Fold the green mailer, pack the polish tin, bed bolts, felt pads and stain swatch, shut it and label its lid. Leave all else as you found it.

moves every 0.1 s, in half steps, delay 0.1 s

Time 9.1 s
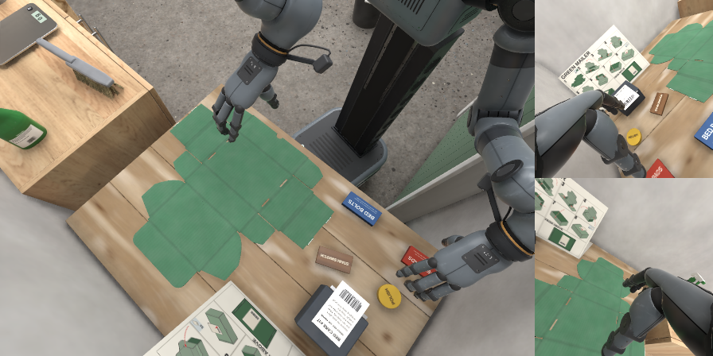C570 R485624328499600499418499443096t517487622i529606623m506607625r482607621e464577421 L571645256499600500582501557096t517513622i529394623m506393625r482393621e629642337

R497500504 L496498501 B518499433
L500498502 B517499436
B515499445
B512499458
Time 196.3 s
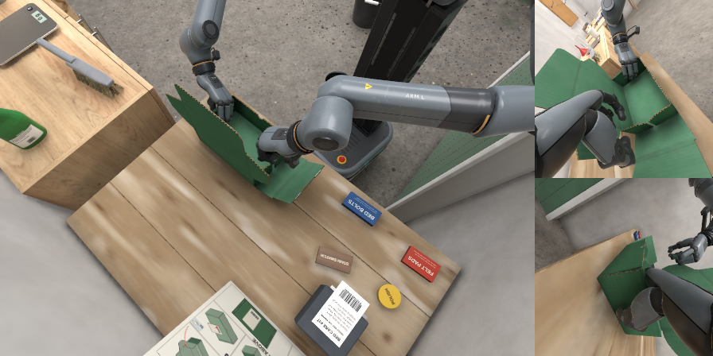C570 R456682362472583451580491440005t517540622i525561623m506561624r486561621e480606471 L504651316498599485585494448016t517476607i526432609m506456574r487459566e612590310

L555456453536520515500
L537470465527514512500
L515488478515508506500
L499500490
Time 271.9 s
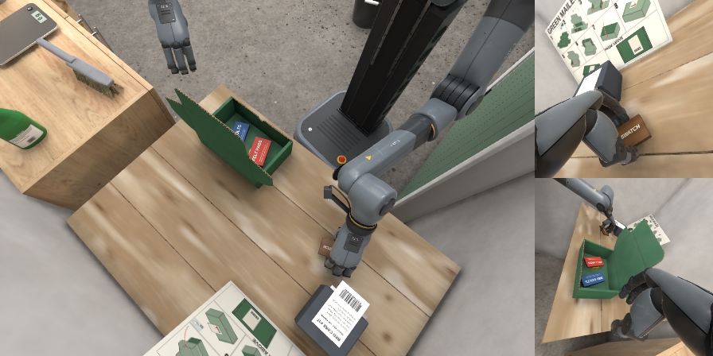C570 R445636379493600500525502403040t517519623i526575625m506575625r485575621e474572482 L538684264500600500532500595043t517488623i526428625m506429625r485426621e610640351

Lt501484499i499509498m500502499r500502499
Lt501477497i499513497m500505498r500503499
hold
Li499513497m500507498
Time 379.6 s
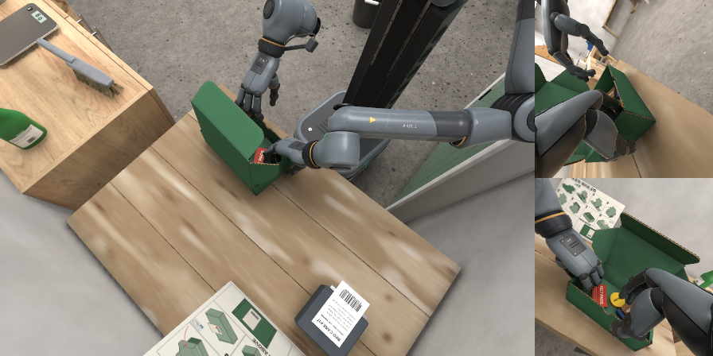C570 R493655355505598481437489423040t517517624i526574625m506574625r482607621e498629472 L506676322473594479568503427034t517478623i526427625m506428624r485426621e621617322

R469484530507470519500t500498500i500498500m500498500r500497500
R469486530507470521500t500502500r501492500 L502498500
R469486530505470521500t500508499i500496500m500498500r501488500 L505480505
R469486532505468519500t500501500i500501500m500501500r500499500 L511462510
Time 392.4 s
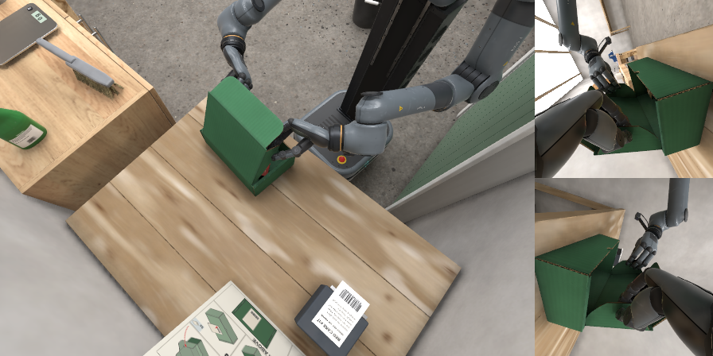C570 R467653357442531425576488436000t517538623i524552624m506553624r487554621e525643481 L500654322418531451554513417000t517462623i524448624m506447624r487447621e628646367

R506522513485494518500 L514528504481508518500e522496503
R502520512489492521500 L514526500482508514500e514498502
R498514512493492517500 L512518498485508508500
R495508509499492510500 L511512495490508503500
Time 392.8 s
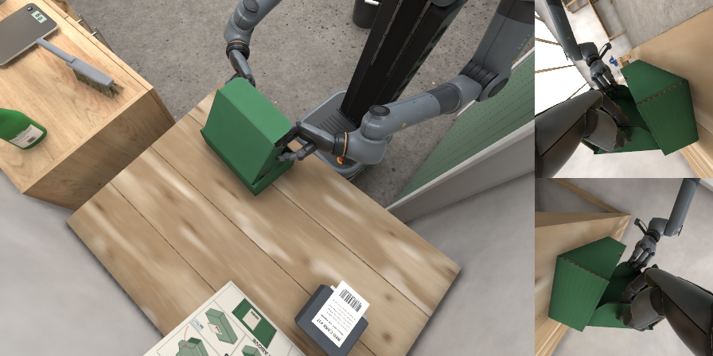C570 R468658360442516420580493441000t517538623i524552624m506553624r487555621e527643484 L503658323413515452549508413000t517462623i524448624m506447625r487446621e633645368

R497502506499494504500 L507506495496506499500
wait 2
R498500500500500500500
Lt503488496i499508497m500505498r500504498
Lt501496499i500503499m500502499r500501499
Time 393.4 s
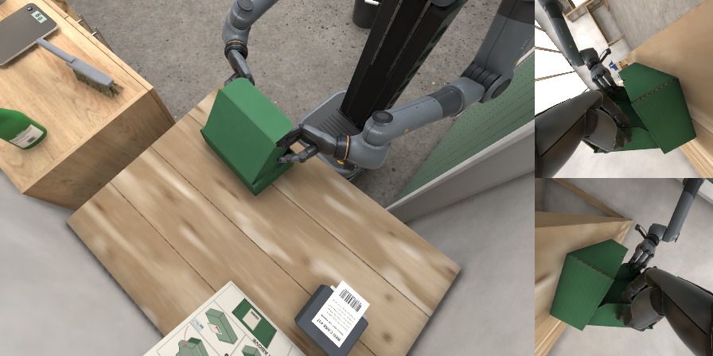C570 R468658361444513418582496443000t517538623i524552624m506554624r487555621e527643485 L504659322412513455546505411000t517462623i524448624m506447625r487446622e633645366

Lt500501500i500499500m500499500r500499500
Lt500501500i500499500m500499500r500499500
Lt500502500i500498500m500498500r500498500
Lt500502500i500498500m500498500r500498500
Lt500506500i501492500m500493500r499493500
Lt500511500i501487500m500488499r499489499
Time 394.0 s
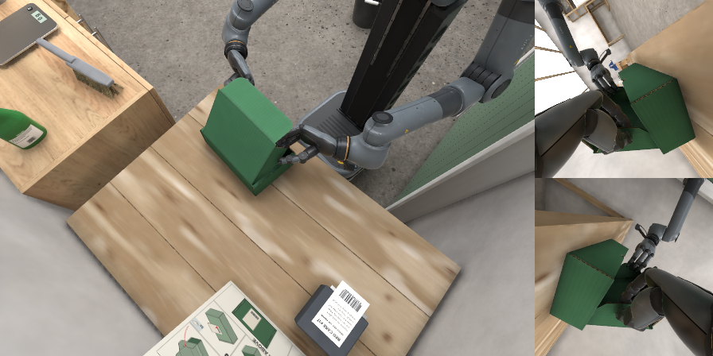C570 R468658361444513418582496443000t517538623i524552624m506554624r487555621e527643484 L504659322412513455546505411003t516465623i524445625m506444625r487443622e633645366

Lt501511500i501486500m500488499r499491499
Lm500491500r499492499
hold
Lt500501500r500497500
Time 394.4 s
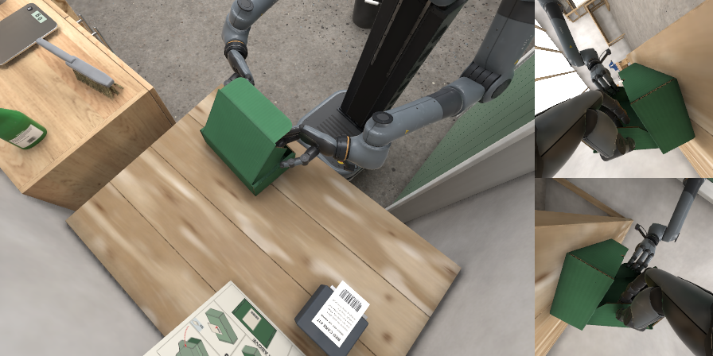C570 R468658361444514418582496443000t517538623i524552624m506554624r487555621e527643484 L504659322412513455546505411028t517476623i525431625m506432624r486433621e633645366

hold
hold
hold
Le495504507
Le482510526
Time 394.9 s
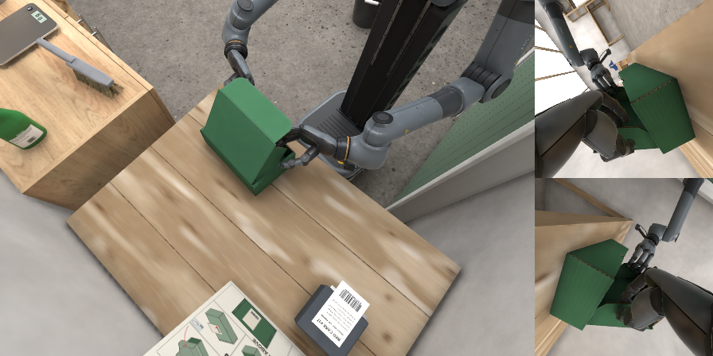C570 R468658361444514418582496443000t517538623i524552624m506554624r487555621e527643484 L504659322412513455546505411030t517477623i526430625m506430625r485430621e633645366

Le472512540
Le467510544
L500502502e477508531
Le490504513
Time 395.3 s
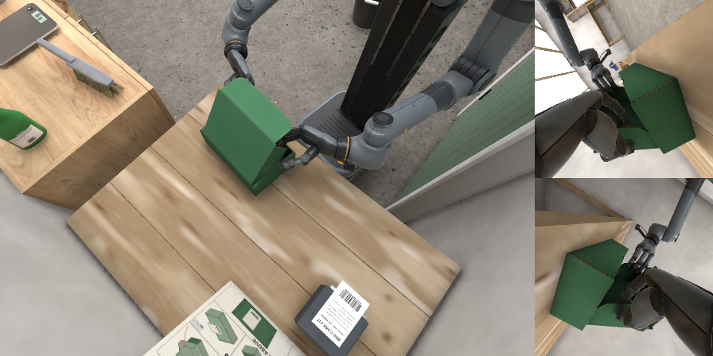C570 R468658361444514418582496443000t517538623i524552624m506554624r487555621e527643484 L504659322412513455546505411030t517477623i526430625m506430625r485430621e628647373

hold
Rt503515495m500494497
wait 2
L520494513t500506500i501494500m500494500r499494500e533494495
L545490523500500498500t500507500i501493500m500493500r499493500e560490503
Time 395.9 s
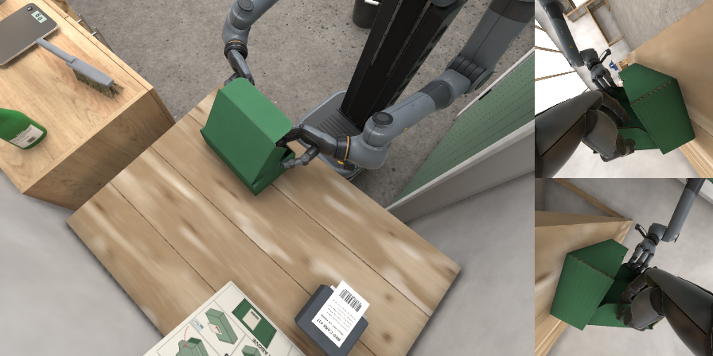C570 R468658361444514418582496443000t517538623i524552624m506554624r487555621e527643485 L504659322412513455546505411030t517477623i526430625m506430625r485430621e627647375

L565490509507498495500e563488511
L571490486516492490500e553488512
R500500500 L562488464522488485500e538490499
L549484454527486480500e522492489
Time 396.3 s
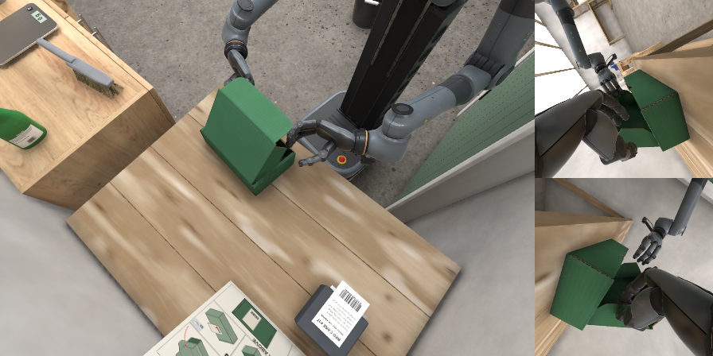C570 R468658361444514418582496443000t517538623i524552624m506554624r487555621e527643484 L516657323414519453549508413043t517483623i526423625m506423625r485423621e640645377

L530476462525484479500
L514468474523480479500
L504462486523478479500
L497458493523476479500
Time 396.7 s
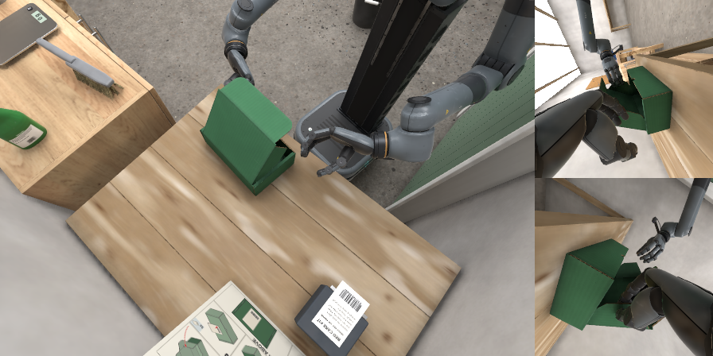C570 R468658361444514418582496443000t517538623i524552624m506554624r487555621e527643485 L524653315424541449561515422044t517483623i526423625m506423625r485423621e642644374

L497458493522474477500e455512504
L497458493521474479500e448512499
L495458493521476479500e452508479
L495458493521476479500e464500454
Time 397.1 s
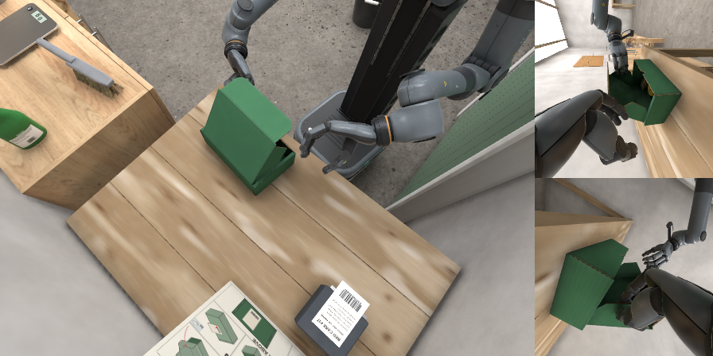C570 R468658361444514418582496443000t517538623i524552624m506554624r487555621e527643485 L524644313445563446578515439044t517483623i526423625m506423625r485423621e632646372

L493458493523476479500e460496452
L490460497523474481500e447496460
L483462504523472483500
L479466509522472485500e445492464
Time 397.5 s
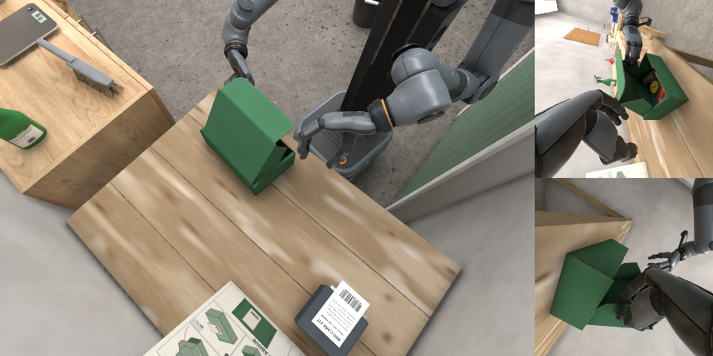C570 R468658361444514418582496443000t517538623i524552624m506554624r487555621e527643485 L524637312463577449588512454044t517483623i526423625m506423625r485423621e624646365

L472470514520470489500e455488459
Rm500493496 L467474516520468491500e450488469
L467476520521468493500e452484467
L465478521521470493500e450482471
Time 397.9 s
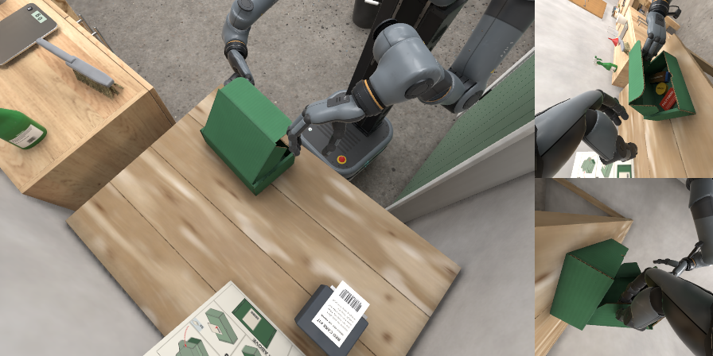C570 R468658361444514418582496443000t517538623i524552624m506554624r487555621e527643485 L519631315482588456597508477044t517483623i526423625m506423625r485423621e613644358

L465478521519468493500e445480476
L465478521519468493500e447476472
L462480523519468495500e452474471
L460484525519468497500e453474473
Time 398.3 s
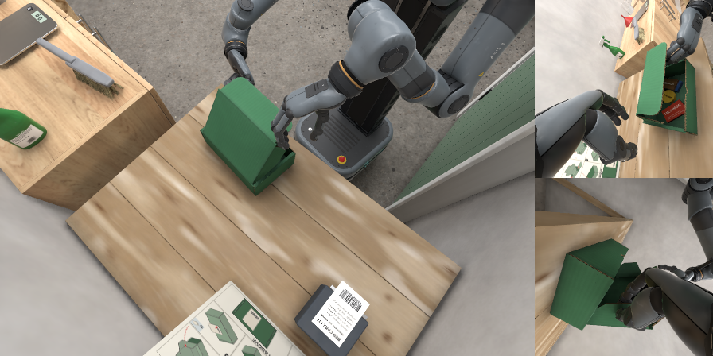C570 R468658361444514418582496443000t517538623i524552624m506553624r487555621e527643485 L512626320497594467600504502044t517483623i526423625m506423625r485423621e601639351

L455492534518468499500e456476484
L452500542518466501500e462476486
L449506545518466503500e466476485
L447512547516466502500e466476485
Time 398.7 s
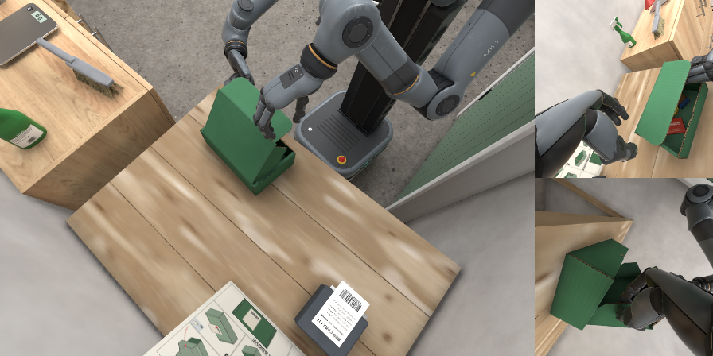C570 R468658361444514418582496443000t517538623i524552624m506553624r487555621e527643485 L503624328505598481596500527044t517483623i526423625m506423625r485423621e592634347

L447514549516466502500e464474487
L446512551516466504500e463472491
L444512553516464504500e458470494
L442514554516466504500e456466496
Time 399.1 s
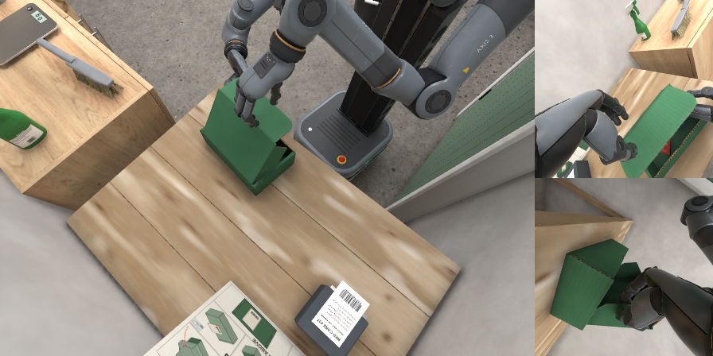C570 R468658361444514418582496443000t517538623i524552624m506553624r487555621e527643485 L491627339507600494586497551044t517483623i526423625m506423625r485423621e584628344

L437520558512476504500e456462494
L435524559508486503500e457456490
L446522551e465460491
L462516537e475470494
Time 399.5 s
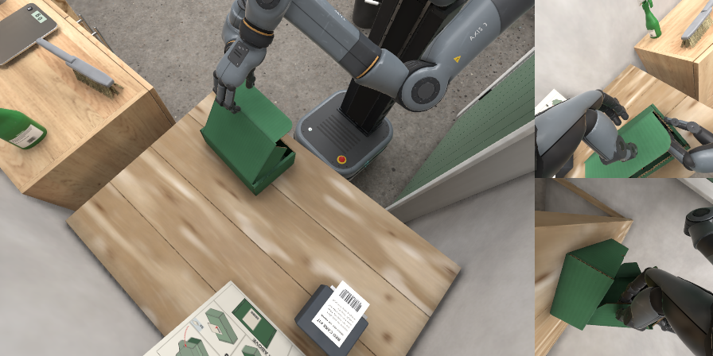C570 R468658361444514418582496443000t517538623i524552624m506553624r487555621e527643485 L476632353506600504575493566044t517483623i526423625m506423625r485423621e572617343

L481510520e488484498
hold
hold
hold
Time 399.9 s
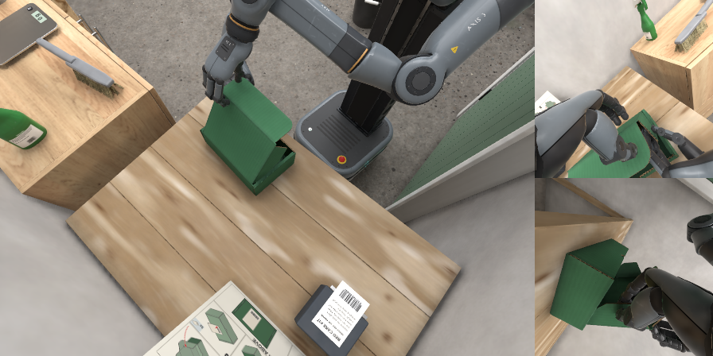C570 R468658361444514418582496443000t517538623i524552624m506553624r487555621e527643485 L473634357506600505575493566044t517483623i526423625m506423625r485423621e570615342

L502508502e503500494
L503518505e507500491
L505522505e508500489
L505520505500498500500e507498491
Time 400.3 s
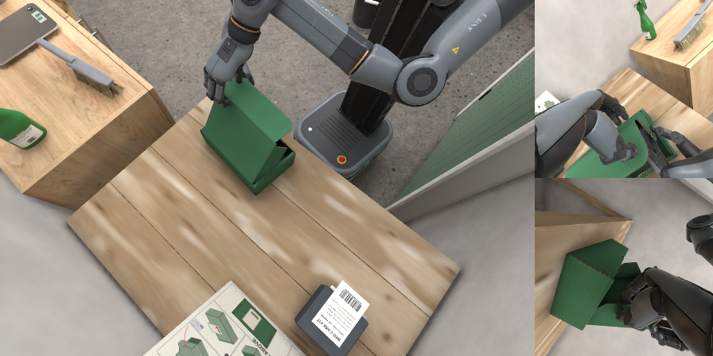C570 R468658361444514418582496443000t517538623i524552624m506553624r487555621e527643485 L473636357505600505575493566044t517483623i526423625m506423625r485423621e571615341

L504512503e505498495
hold
hold
hold
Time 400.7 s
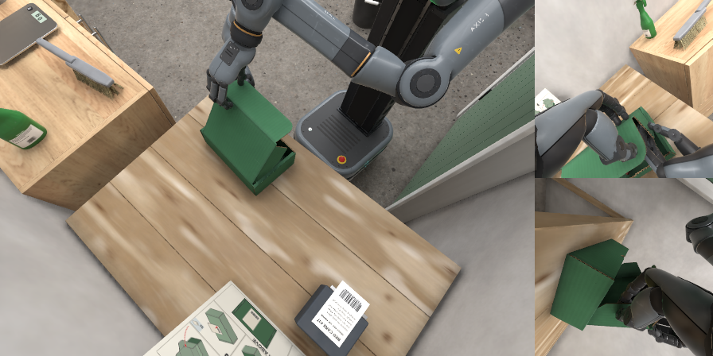C570 R468658361444514418582496443000t517538623i524552624m506553624r487555621e527643485 L474638358505600505574493566044t517483623i526423625m506423625r485423621e572614340

Rt502508498i500495498m500496498r500498499
Rt499500500i500499500m500499500r500499500 Lt500500501
Rt500499500i500501500m500501500r500501500
Rt500499500i500502500m500502500r500502500
Rt500498500i500502500m500503500r500503500
Rt500498500i500503500m500503500r500503500
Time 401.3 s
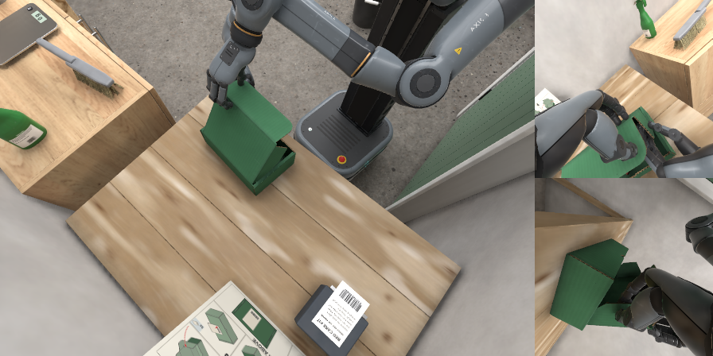C570 R468658361444513418582496443002t517536623i524554624m506555624r487557621e527643485 L474638358505600505574493567044t517483624i526423625m506423625r485423621e572614340

Rt500491500i501510500m500509500r499508500
Rt500488500i501514500m500512500r499508499
Rt500490500i501513500m500511500r499508499 Lt500500499
Rm500507500r499507500 L500502500i500501500
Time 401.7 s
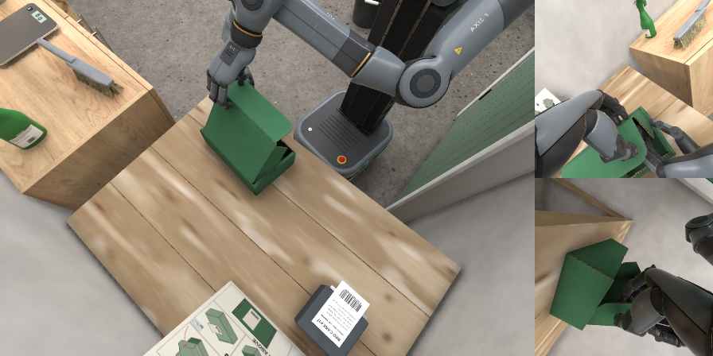C570 R468658361444513418582495443025t517525623i525567624m506567624r486565621e527643484 L474638358505600505574493567044t517484624i526423625m506423625r485423621e572614340

hold
hold
hold
hold
R518502519t500497500i500503500m500503500r500503500
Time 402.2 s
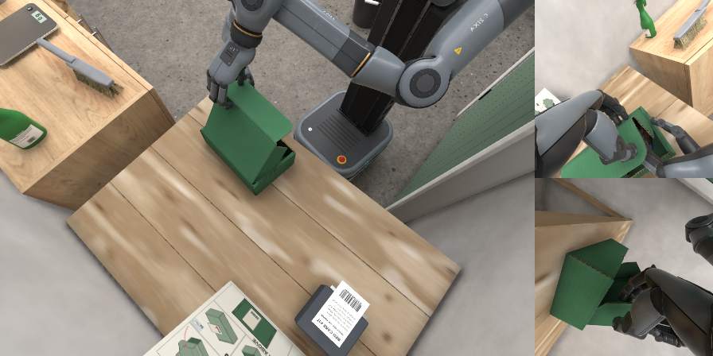C570 R468658361444513418582495443030t517524623i526570624m506570624r485570621e527643484 L474638358505600505574493567044t517484623i526423625m506423625r485423621e572614340

R531504541500500498500t500493500i501507500m500507500r499507500
R522504558505502493500
R501500563508506485500 Lm500501499
R482500558512510475500
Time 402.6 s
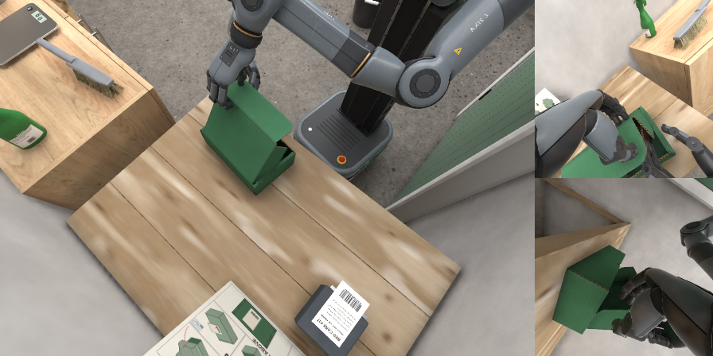C570 R472659368444516419582494443040t516519623i526576624m506575624r485576621e531642491 L474638358505600505574493567045t517484623i526423625m506423625r485423621e572614340

R467498546514510470500
R463498531516512470500 Li500500501
R467498520516514470500
R471500508518516472500 Lt500499501m500500501
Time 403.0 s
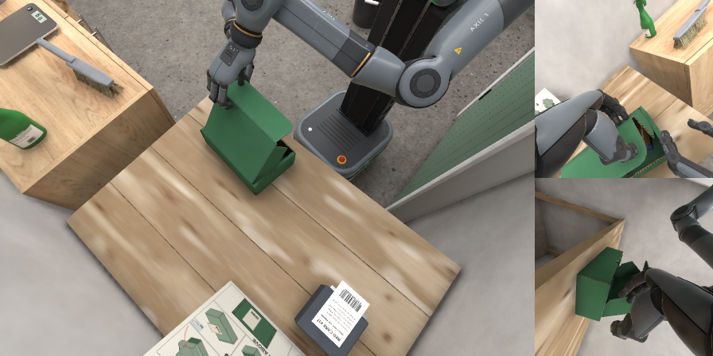C570 R466659379443536426575485435043t516517623i526577624m506577624r485577621e529638498 L474639358505600505574493567044t517484623i526423625m506423624r485423621e572614340

R472500498518516472500
R473502492516518472500
R473504488516518472500 Li500501499
R474504486518518474500
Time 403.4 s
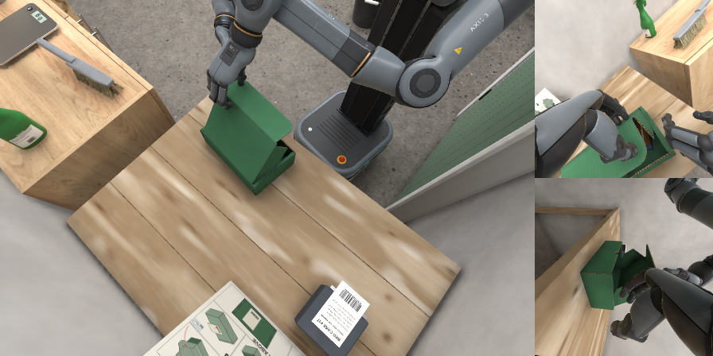C570 R460660380445557439562479425043t516517623i526577624m506577624r485577621e524638496 L474638358505600505574493567044t517483624i526423626m506423625r485423621e572614340

R474502484518518474500
R474502484518518472500
R474504484518518472500
R472506482518518472500 Lt500500499
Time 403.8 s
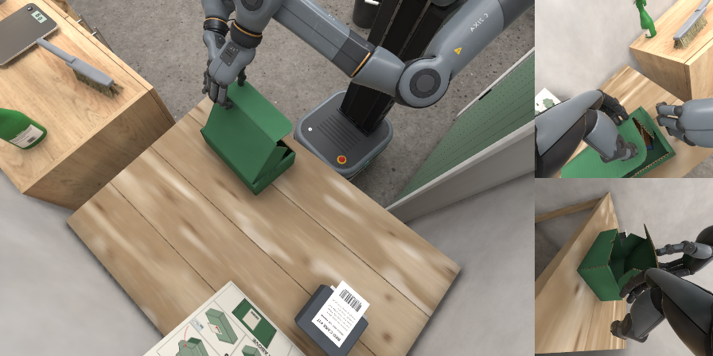C570 R454662377451574454547479414043t516517623i526577624m506577624r485577621e519639488 L474638358505600505574493567044t517483624i526423625m506423625r485423621e572614340

R471506480516518472500
R469508477516518472500e468496443
R468510471516516472500
R465514463514516472500
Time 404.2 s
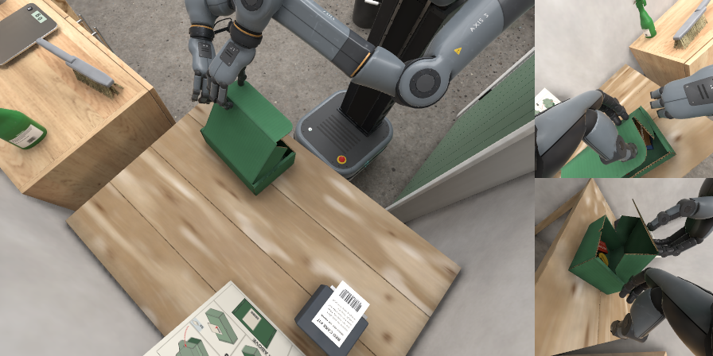C570 R448664373463588471530482407043t516517623i526577624m506577624r485577621e512638476 L474639358505600505574493567044t517484623i526423625m506423625r485423621e572615340

R462518456514516472500
R460522452512516469500
R461522450512516469500 Lm500500499
R466522443512514471500
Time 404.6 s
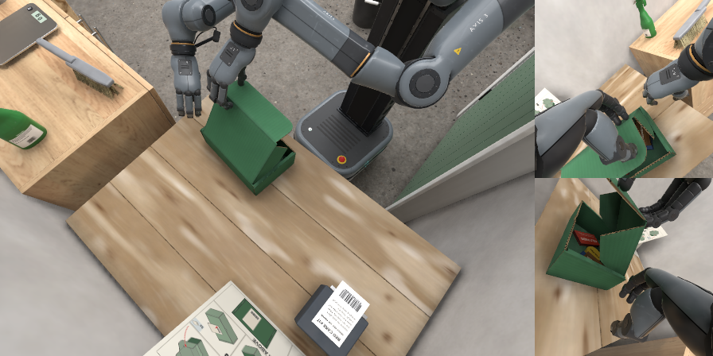C570 R440668365482597484516487402043t516517623i526577624m506577624r485577621e502633461 L474638358505600505574493567044t517484623i526423625m506423625r485423621e572615340

R479520438512514473500
R511516437508510483500 Lt500499500
R539510439 Lm500500501
R548504460
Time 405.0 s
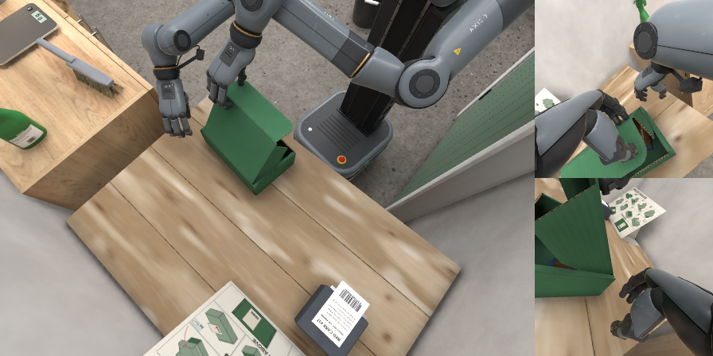C570 R438673352500600493504493400043t516517623i526577624m506577624r485577621e496623442 L474639358505600505574493567044t517484623i526423625m506423624r485423621e572615340

R541500482
R523500495498500500500
Lt500500501i500499500
hold
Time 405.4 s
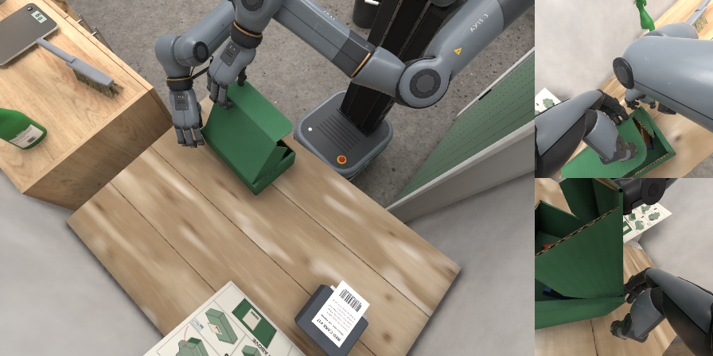C570 R446673346500600493504493400043t516517623i526577624m506577624r485577621e499625441 L474638358505600505574493567044t517483623i526423625m506423625r485423621e572615340

hold
R500500500 Li500501500
Li500501500
R502500500
R506500503 Lt501500499
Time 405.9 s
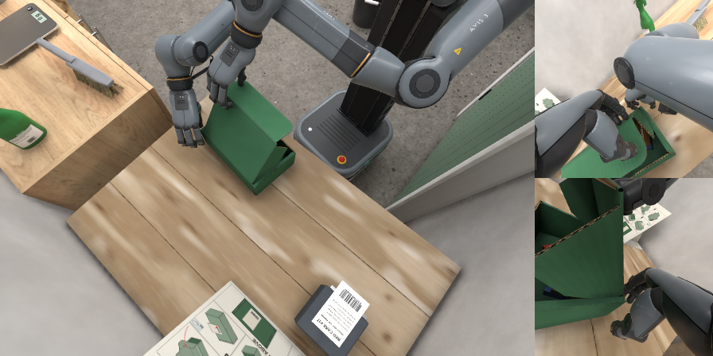C570 R446673346500600493504493400043t516517623i526577624m506577624r485577621e499625441 L474639358505600505574493567044t517483624i526423625m506423625r485423621e572615340

R507500505 L502504502495500503500
R507500507500502500500 L506508503488500514500t501500499
R505500507 L508512503481500521500
L509514505479500521500
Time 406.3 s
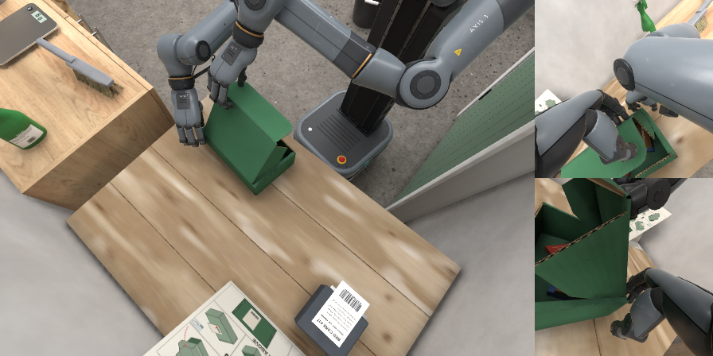C570 R447674347500600493503493400043t516517623i526577624m506577624r485577621e500627443 L474639358500600501574499567044t517483623i526423625m506423625r485423621e573616340

L507518505479500521500t500501500m500500499
L505522505480500523500
L506524503480500523500t499501501
L507526505478500523500
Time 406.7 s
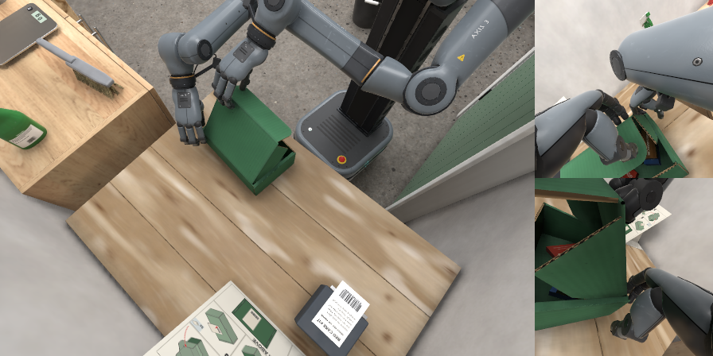C570 R447673348500600493503493400043t516517623i526577624m506577624r485577621e500627443 L475642358484598486573522565044t518484623i526423625m506423624r485423621e579620338

L505530505481502521500m500500501
L504532503483502518500e517508496
L502534500486500514500e512506498
L500536498490500511500t499499500e510508501
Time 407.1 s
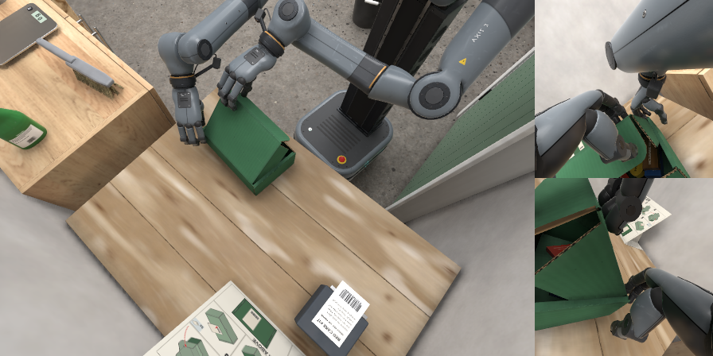C570 R447673348500600493503493400043t516517623i526577624m506577624r485577621e500627443 L476647359469591473568541560045t517484624i526423625m506423625r485423621e583622338

L500532498493500509500e508508503
L500526498493500507500
L500518498
hold
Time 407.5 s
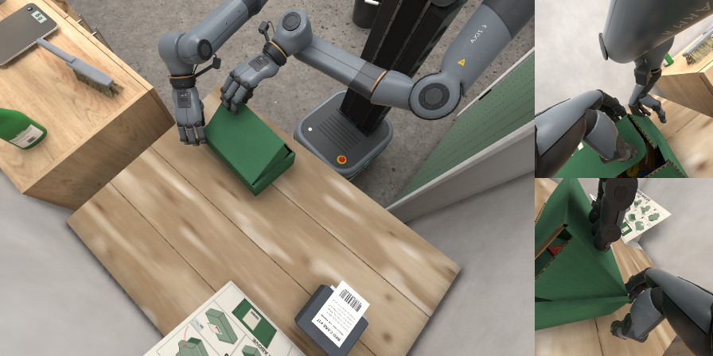C570 R447673348500600493503493400044t516517623i526577624m506577624r485577621e500627443 L476653359463587467565549558045t516484624i526423625m506423625r485423621e585624338

Lt500499499
Lt501499499m500501499
Lt501498499
Lt501498500
Ri500499501 L498508498
L499516496498498502500t501497500
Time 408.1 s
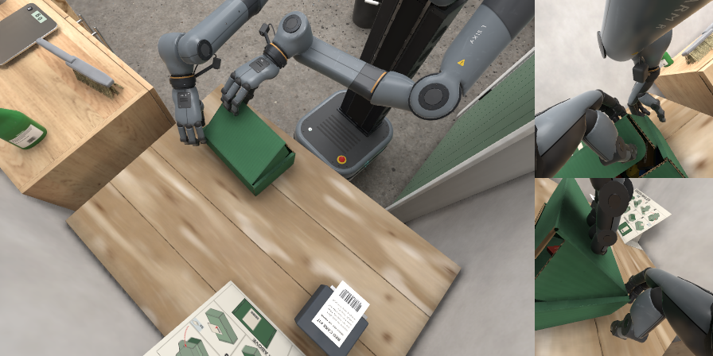C570 R447673348500600493503493400044t516517623i526577624m506577624r485577621e500627443 L476654359462587467565550557045t517485623i526423625m506423624r485423621e585624338

L498524498
L500526498
L502524498t500496500
L502520500t500498500m500500501r500501500
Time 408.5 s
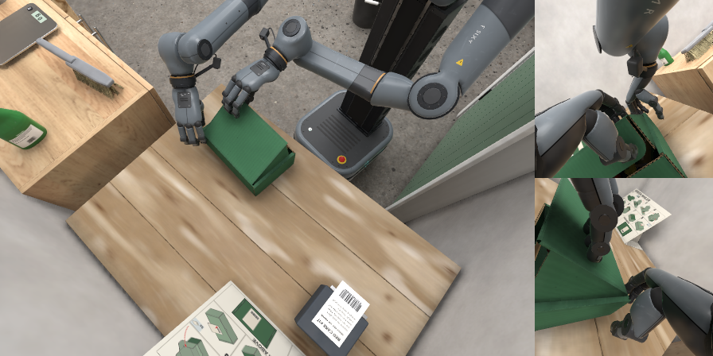C570 R447673348500600493503493400044t516517623i526577625m506577624r485577621e500627443 L476657359462586466564551557046t517485623i526423625m506423624r485423621e585625339

Ri500499499 L500514498t500494500i500503500r500505500
L498508498502500498500t500492500i500504500m500502500
L499506496
Lt501491499r500501500
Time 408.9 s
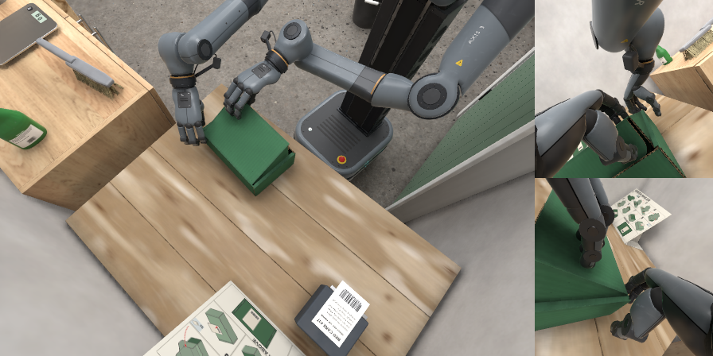C570 R447673348500600493503493400044t516517623i526577625m506577624r485577621e500627443 L476659360462586466564551557047t517486624i526423625m506422625r485425621e586626340

Lt501492499
hold
Ri500498500 Lt501494500i500502500m500501500
L498504498503500496500t501497500i500501500
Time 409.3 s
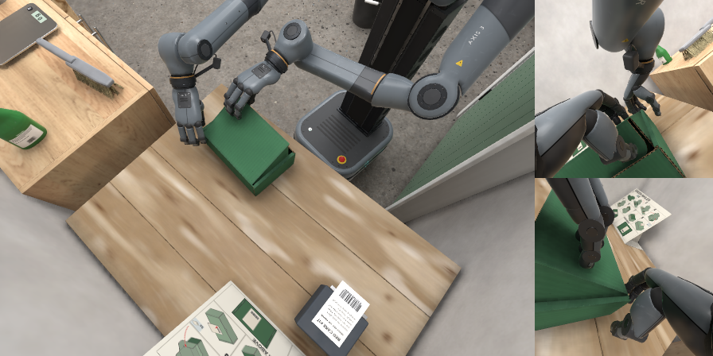C570 R447673348500600493503493400044t516517623i526577625m506577624r485577621e500627443 L476659360462586466564551557045t517484624i526423625m506423624r485425621e586626340

L502506500510500489500
L504508503517498482500t500498500m500500501
L504508503519498479500i500501500m500501500e492496501
Ri500499500 L504508503520500477500t500496500e490492499
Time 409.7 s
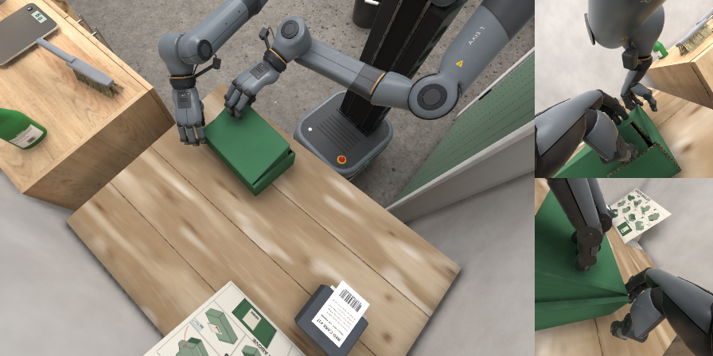C570 R447673348500600493503493400043t516517623i526577625m506577624r485577621e500627443 L477661361472593475569538562045t517484624i526423625m506422625r485426621e585626340

L504508503520500477500t500498500
L502508502522500477500t500501500i500499500r500497500
L502508500521500479500t500501500i500499500
Ri500501500 L502506502514500484500m500503500
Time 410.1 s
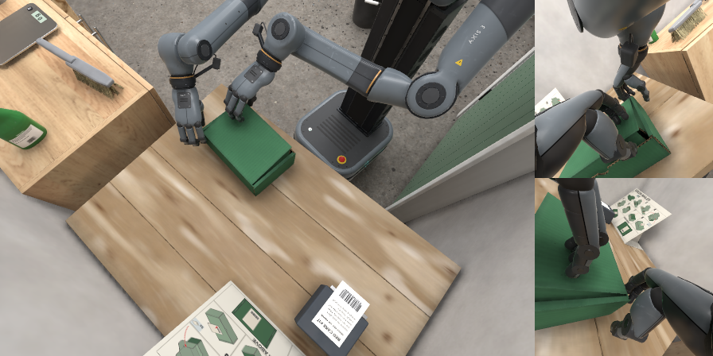C570 R447673348500600493503493400043t516517623i526576625m506577624r485577621e500627443 L478662361486598488573518566045t517483624i526423625m506421625r485425621e584625340

Lm500504500
hold
L500500500i500501500
Lm500504499
Lm500504499
hold
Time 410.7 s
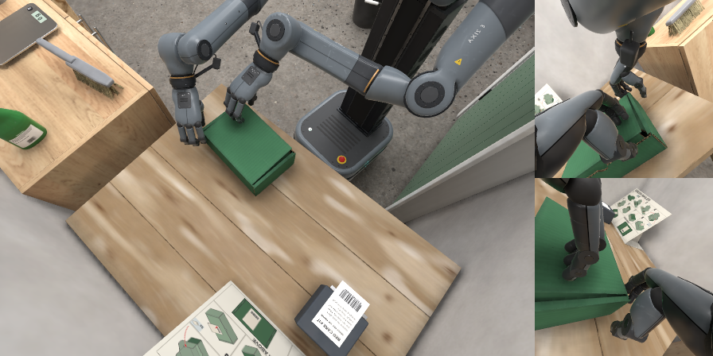C570 R447673348500600493503493400044t516517623i526577625m506577624r485577621e500627443 L478663362491599492574512566044t517483624i526423625m506423624r485423621e582625341

hold
L502496502495500507500
L502494502490500511500m500501500
L502498500500500500500m500498501
L502504500512500488500
